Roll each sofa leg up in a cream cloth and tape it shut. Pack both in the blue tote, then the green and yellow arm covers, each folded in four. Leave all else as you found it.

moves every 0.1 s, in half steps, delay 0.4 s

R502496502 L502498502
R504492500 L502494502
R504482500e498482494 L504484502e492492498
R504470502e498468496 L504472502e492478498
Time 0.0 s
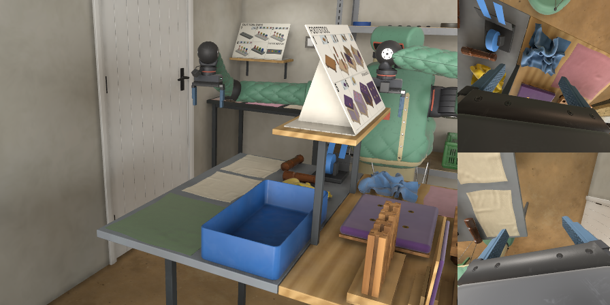C516 R479584707500600500406500535110e507583817 L638578642500600500594500465110e755542597

R504456502e498456496 L504458502e492466498
R504450502e496452492 L504450502e490462500
R502448502e496452490 L502450500e490462500
R502456502e496456492 L502456500e490466498
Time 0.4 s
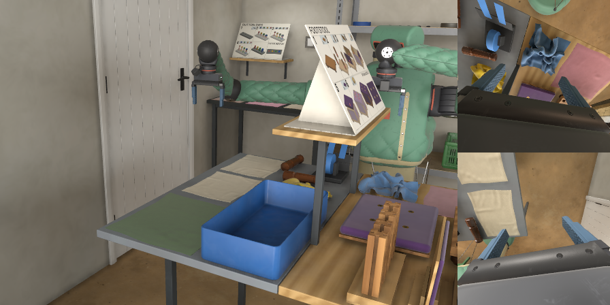C516 R479582706500600500406500535110e507582817 L638576642500600500594500465110e755541597

R502456500e498454494 L502458500e490464498
R504456500e498454494 L502458502e492464498
R504456502e498456494 L504456502e492466498
R504456502e498456494 L504458502e492466498
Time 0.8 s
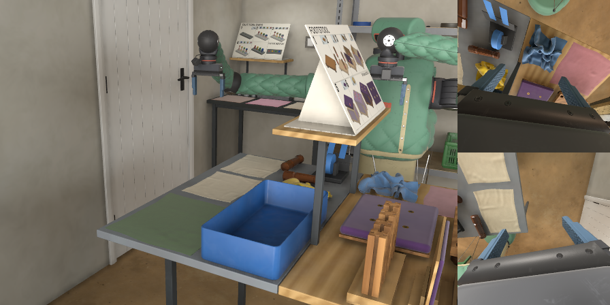C516 R479572707500600500406500535110e507573817 L638566643500600500594500465110e755532598

R502456502e498454494 L504460502e490466498
R502458502e498454494 L502460502e490466498
R502458502e498456494 L502460502e490466498
R504460500e498456494 L504460502e490466498
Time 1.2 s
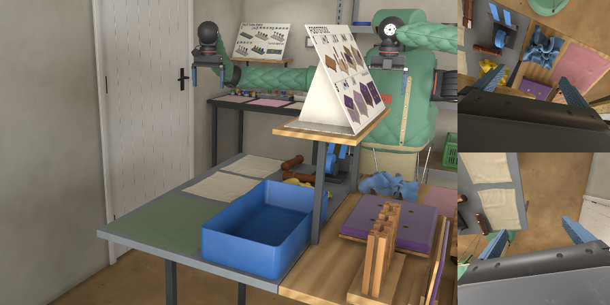C516 R479563707500600500406500535110e507564817 L638557642500600500594500465110e755523598

R504456500e498454494 L504456500e492466498
R504456502e498456494 L504458500e490468498
R504464502e498458496 L504464502e490470498
R504474502e500464498 L502476502e490474496
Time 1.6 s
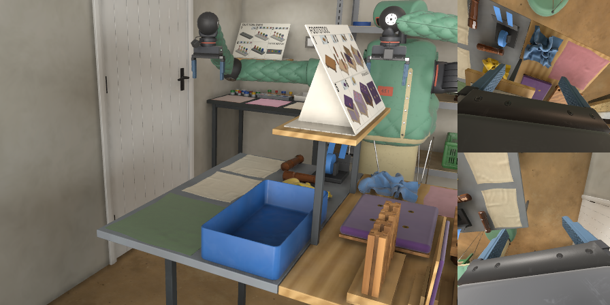C516 R479555707500600500406500535110e507556817 L638549643500600500594500465110e755515598

L502488502
R502492500
hold
hold
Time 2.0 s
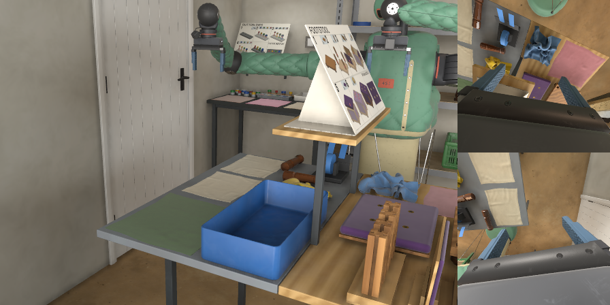C516 R479547707500600500406500535110e507547817 L639541642500600500594500465110e755506598

hold
hold
B499498502
B497494504
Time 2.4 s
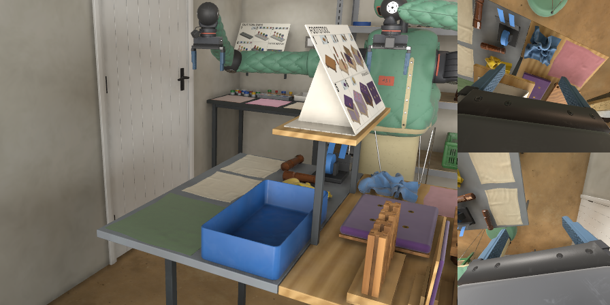C516 R479547706500600500406500535110e507545817 L638540642500600500594500465110e755505597

B495490507
B493486511
B490482514
B488478517
B487474519
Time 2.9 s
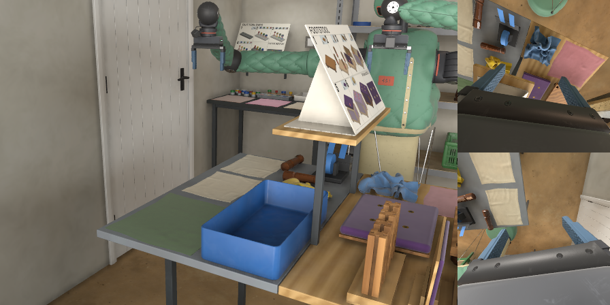C516 R479546706500600500406500535110e506545817 L639540643500600500594500465110e755504599

B485470522
B483466525
L502498502 B481464527
B480462529
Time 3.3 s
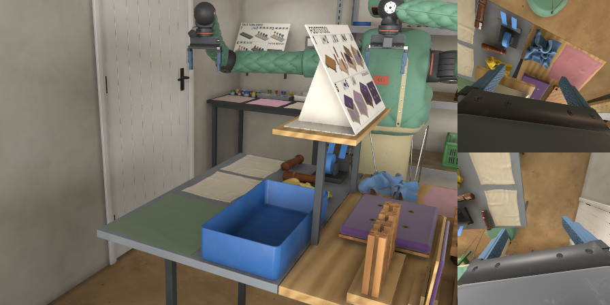C516 R475547704500600500405500531110e498546816 L637540647500600500595500469110e755504608

B479458532
B478456533
B477453535
B476451536
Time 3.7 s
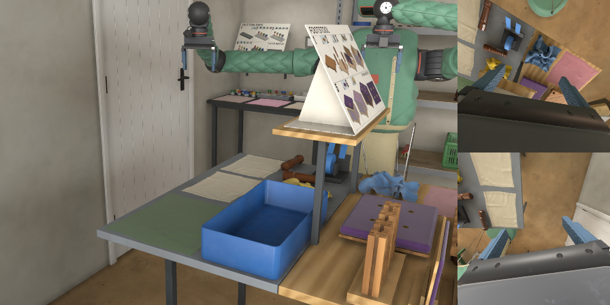C516 R469547699500600500403500524110e484545813 L635540655500600500597500476110e756504624

B475450537
B475448538
B475449538
B475449538
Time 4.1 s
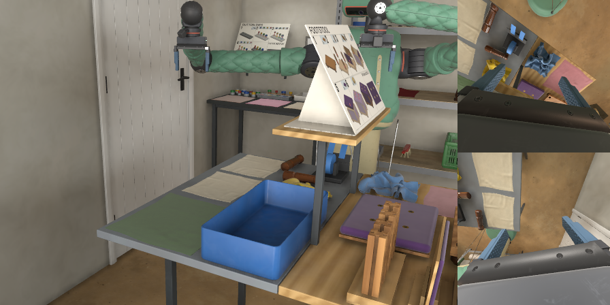C516 R463546692500600500401500514110e465545806 L632540664500600500599500486110e755504646

B474448538
B474448539
B476450537
B476450537
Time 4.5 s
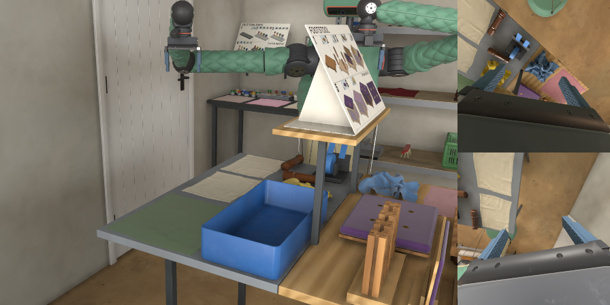C516 R455547683500600500400500503110e445545797 L626540675500600500600500497110e751504671

B476451536
B477454535
B478457532
B479458531
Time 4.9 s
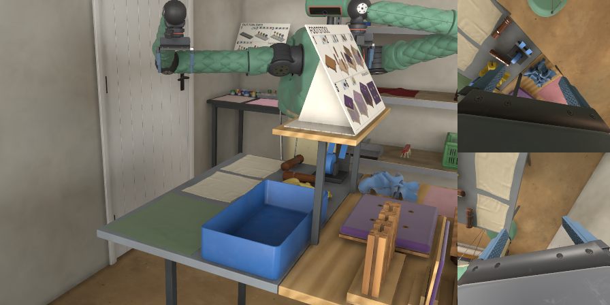C516 R449546674500600500400500491110e426545785 L620540685500600500600500509110e745504695

B481461530
B482465526
B483468524
B485471522
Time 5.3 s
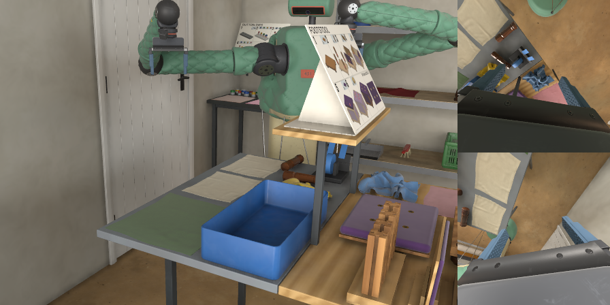C516 R444547664500600500402500481110e409545773 L613540694500600500598500519110e736505717

B487474519
B489478516
B491482514
B493487510
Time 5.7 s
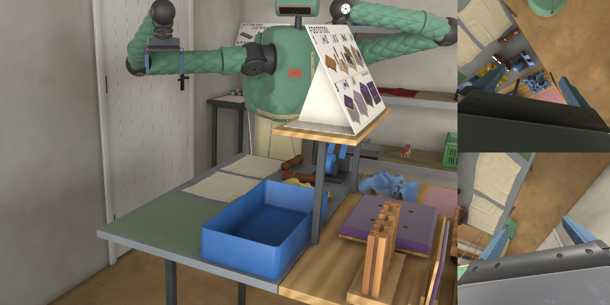C516 R441547656500600500404500473110e397545762 L607540700500600500596500528110e728505734

B495491507
B497495504
hold
hold
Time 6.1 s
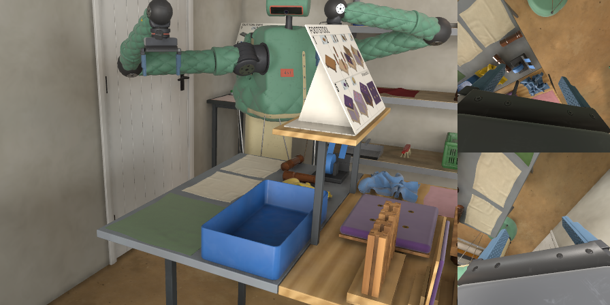C516 R439547652500600500405500468110e391545755 L603540703500600500595500532110e722505743

hold
hold
hold
B500499501
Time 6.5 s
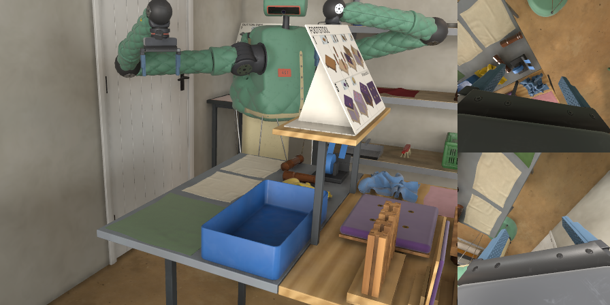C516 R439546650500600500406500466110e389545753 L602540705500600500594500534110e720505746

B498496503
B496493506
B493489509
B491484513
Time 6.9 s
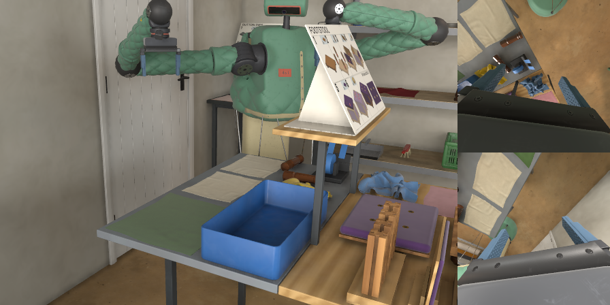C516 R439547650500600500406500466110e389545753 L602540705500600500594500534110e720504746

B489479516
B487476519
B485472523
B483468526
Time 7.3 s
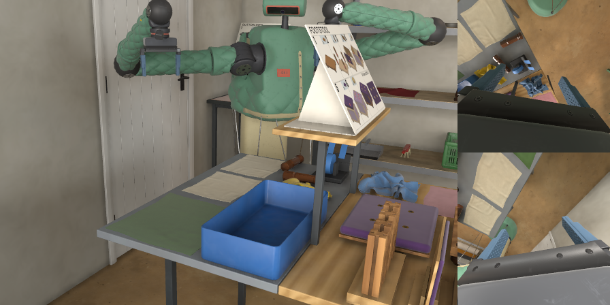C516 R439546649500600500406500465110e387545751 L601540706500600500594500535110e718504749

B481464528
B479461530
B478459532
B477456536
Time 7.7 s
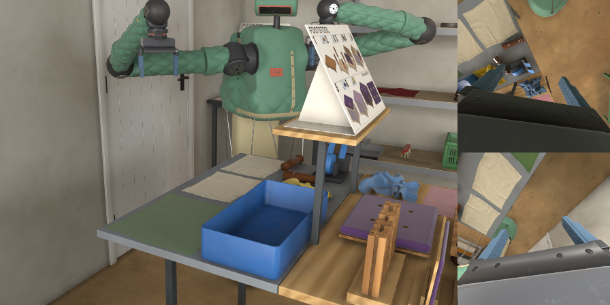C516 R438547643500600500409500460110e380546742 L597540710500600500591500541110e711504759

B476455536
B474451539
B475451539
B474450539
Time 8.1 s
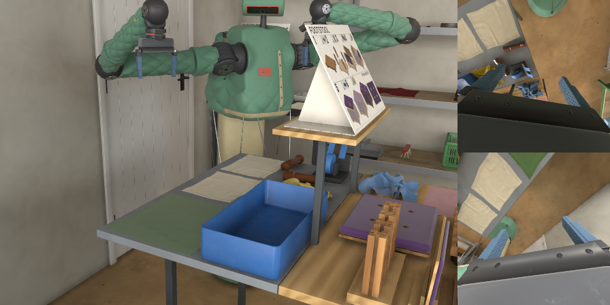C516 R438546635500600500413500451110e371545728 L590540715500600500587500549110e699504775

B473448541
B473447542
B473448541
B473448541
